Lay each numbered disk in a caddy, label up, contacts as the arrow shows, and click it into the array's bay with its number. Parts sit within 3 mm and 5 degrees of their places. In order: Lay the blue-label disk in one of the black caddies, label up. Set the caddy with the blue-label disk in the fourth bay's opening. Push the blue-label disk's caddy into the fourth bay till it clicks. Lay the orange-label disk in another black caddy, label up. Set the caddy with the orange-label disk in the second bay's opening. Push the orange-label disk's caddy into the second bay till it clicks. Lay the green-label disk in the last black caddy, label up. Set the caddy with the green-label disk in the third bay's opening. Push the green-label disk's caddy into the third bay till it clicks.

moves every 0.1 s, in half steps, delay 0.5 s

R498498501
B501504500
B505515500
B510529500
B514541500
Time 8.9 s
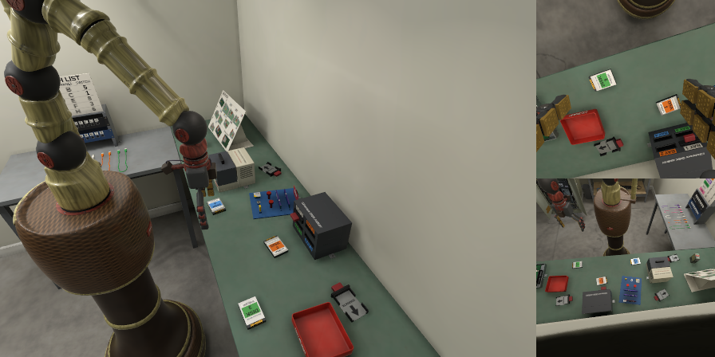C537 R449654415501600500487500599132e372516436

B517550500
R498496508 B519555501
B519555501
B517550500
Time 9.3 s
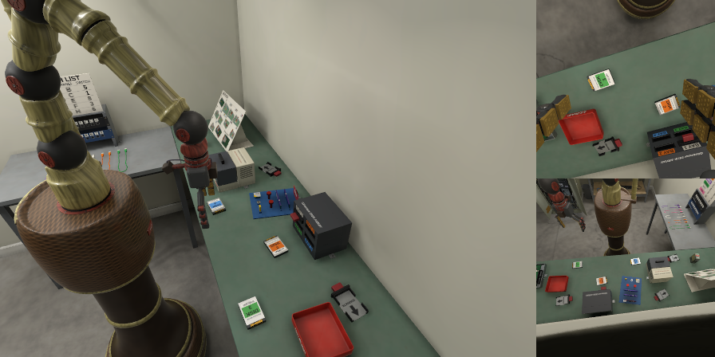C537 R450654419501600501487499599132e374516443

B514540500
B509527500
B504513500
hold
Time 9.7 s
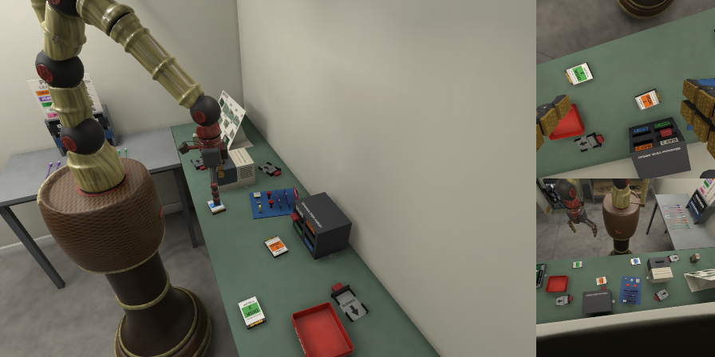C537 R455654446500600500486501599132e378516466

hold
hold
hold
hold
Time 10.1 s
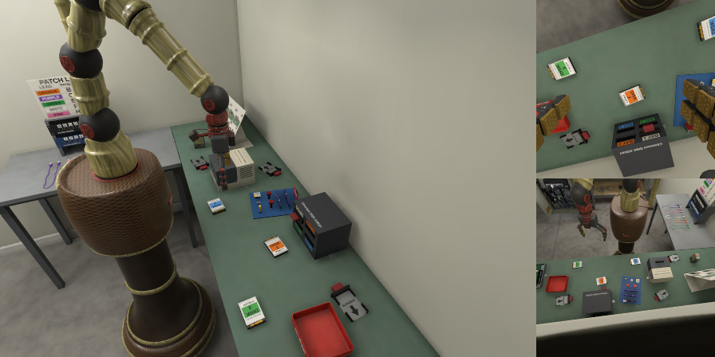C537 R458654459500600499487501599132e381516478

hold
hold
hold
hold
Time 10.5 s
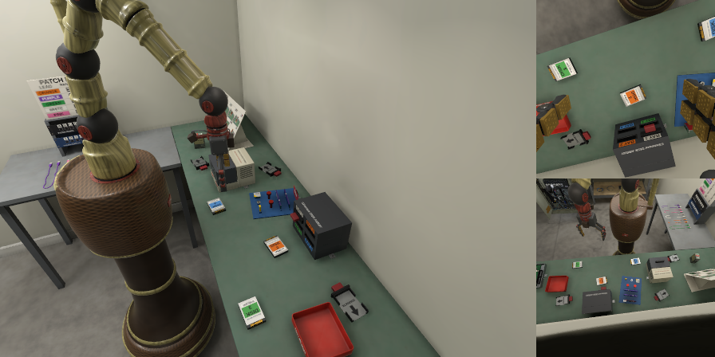C537 R457654457500600500487500599132e381516479

R491514516500508500460
R483536537500516500460
R475560559500524500460
R470574575500532500500
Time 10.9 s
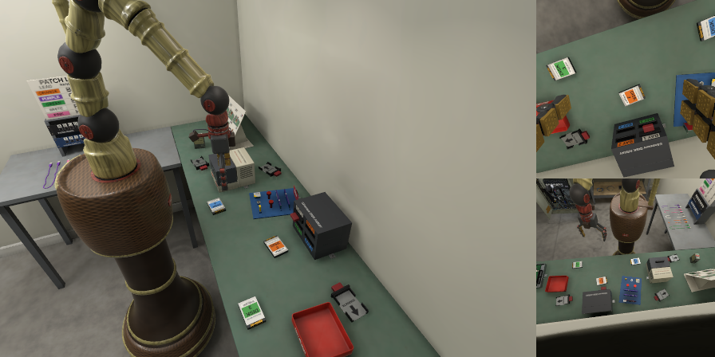C537 R458654458500600500487500599132e381516479

R465584584500536500460
R465586586501536498461
R464586583501536498500
R464586583501538498500
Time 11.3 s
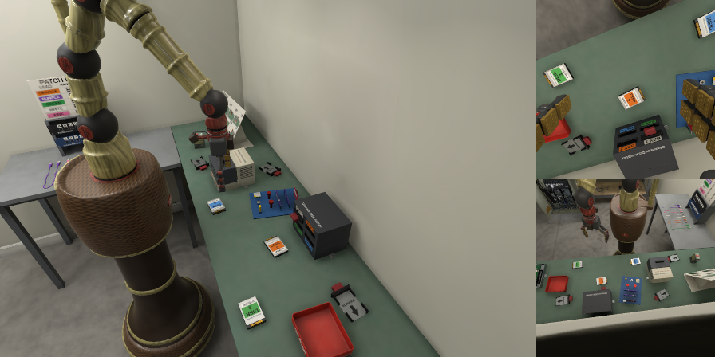C537 R455662464500600500498500600126e383518480

R464588583502538499500
R465588584502536499500
R465588584502536499500
R465588584502538499500
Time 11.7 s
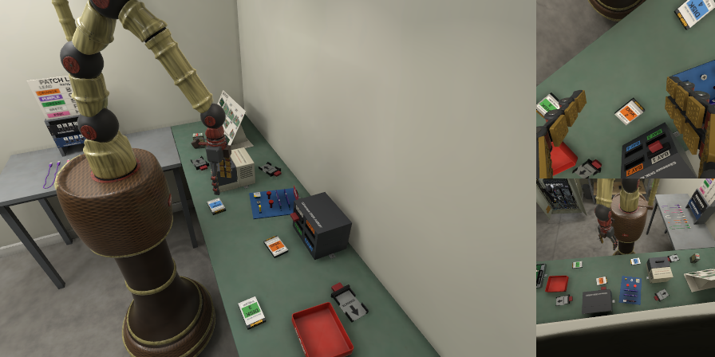C537 R448681482500600499525501597092e392523486

R464588581502538499500
R464588581502538499500
R466588582502538499500
R467588580501536498500
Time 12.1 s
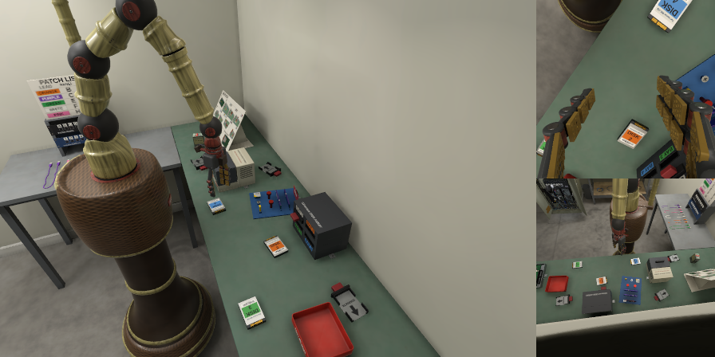C537 R440703503500600499553501585080e404533496

R467588578501536498500
R471588573501532498500
R477578552501524498500
R488564534501516498500
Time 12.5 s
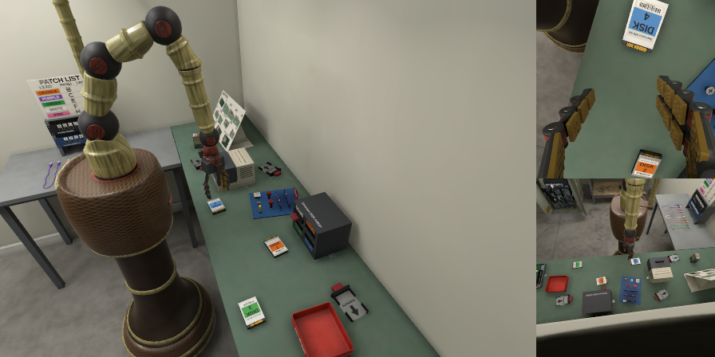C537 R434720518500600499573501569080e415548512

R495546517502510499500
R496536505
R498518499
hold
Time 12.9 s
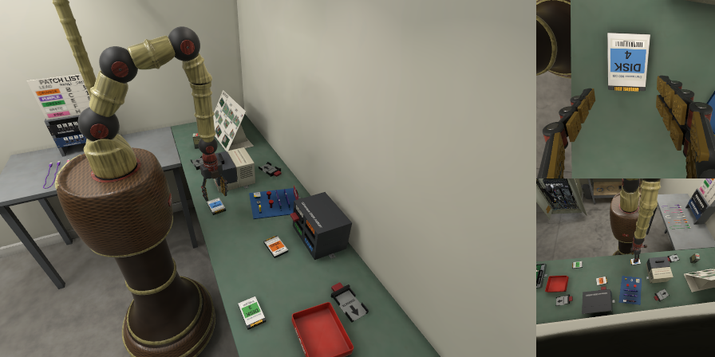C537 R427739533499600499586501550080e422566530

hold
hold
hold
hold
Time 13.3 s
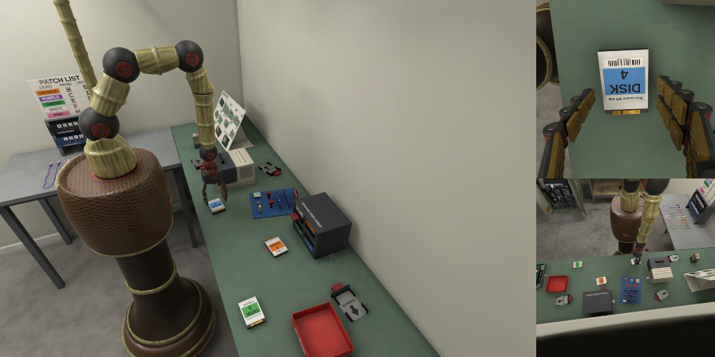C537 R426748536500600499589500546080e421574533

R499494498
hold
R497496497
hold
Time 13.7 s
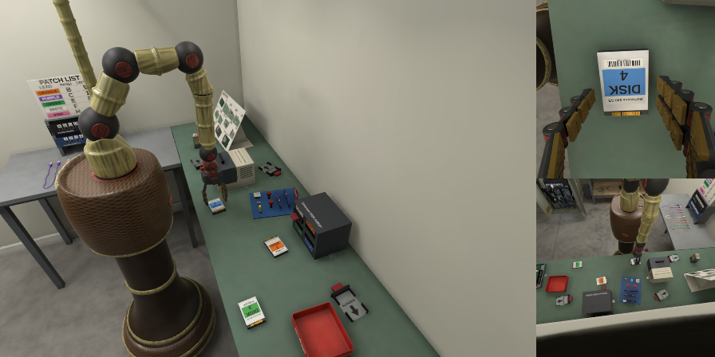C537 R427748536500600500589500547080e421574533

hold
R499512498e514518508
R497526497
R495528496
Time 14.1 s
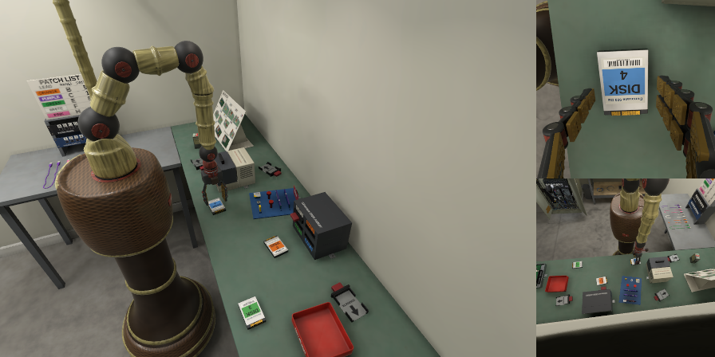C537 R427747536500600500589500547080e421574532

R495520496
R497508497
hold
hold
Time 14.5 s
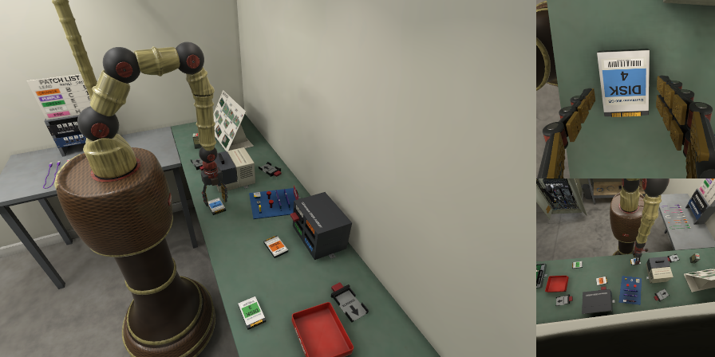C537 R426750536500600500588500547080e423577534

R498498499500500500478
hold
hold
hold
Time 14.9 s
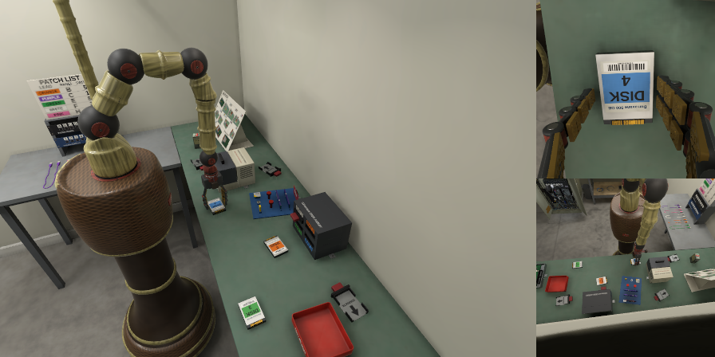C537 R426754536500600500588500547080e424580534

R499496498
hold
hold
R499496498
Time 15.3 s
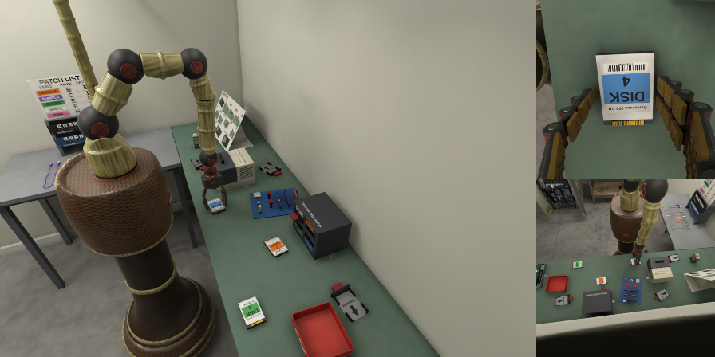C537 R426754536500600500588500547076e424580534

hold
hold
R495470503501494498500
R487446509501484498500
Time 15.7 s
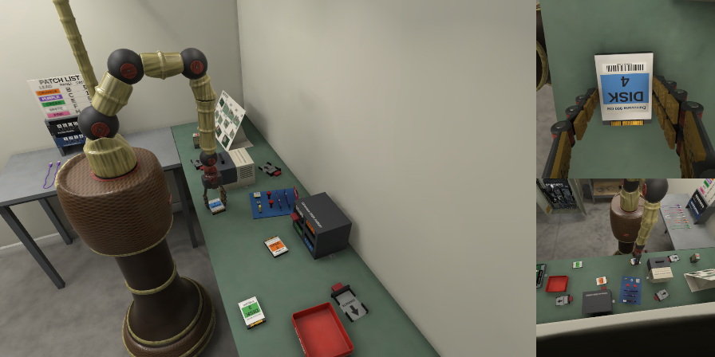C537 R426754536500600500588500547069e424580534

R464434525500462500500
R440436541499440502500
R428452562499424502500
R422474575501416502500
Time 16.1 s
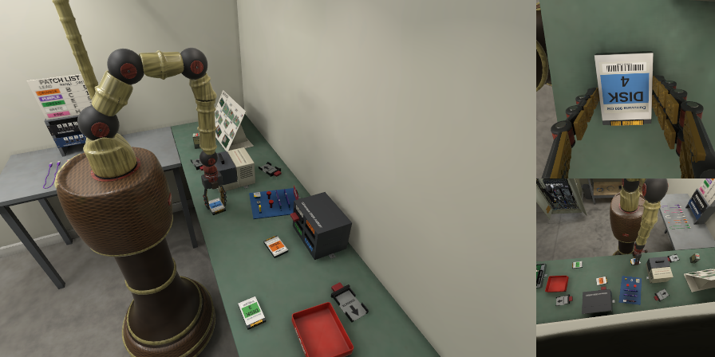C537 R426752536500600500588500548069e423578534

R426490583501412502500
R437496588501410502500
R447498591502410501500
R453500592502412501500
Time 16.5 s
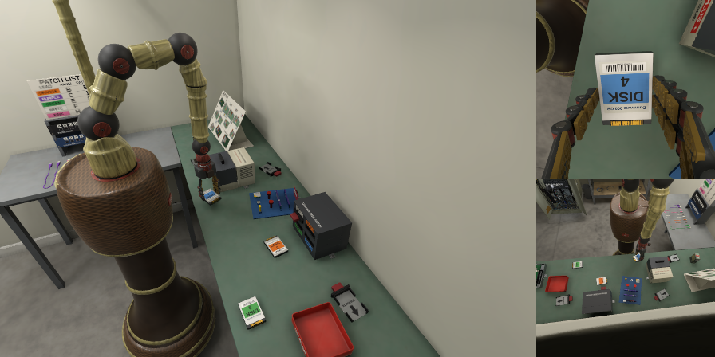C537 R415740545501600500562500578069e411566542

R457502592500416500500
R459504590500420500500
R463502593502420501500
R462502595501416502500e465514571
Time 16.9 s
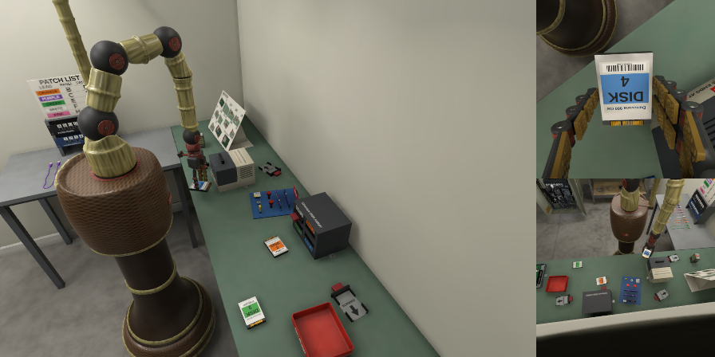C537 R401739565500600500501500600069e395566556

R465502600501412502500e457520548
R463498612501402502500e452524542
R471494623502402501500e453524539
R481498615502410501500
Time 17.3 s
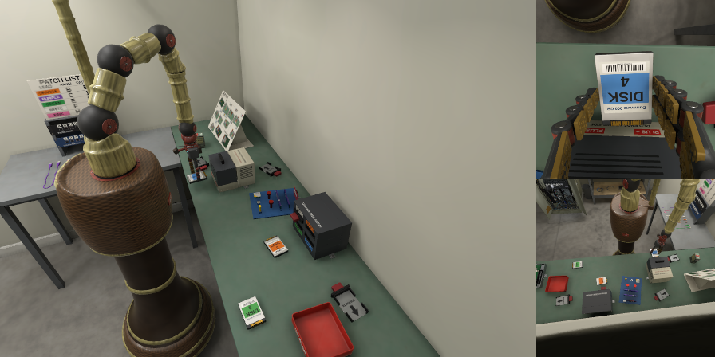C537 R393739586500600499443501582069e386566574

R488500613504412501500
R491500612504412501500
R490502599502420501500
R492506585502432501500
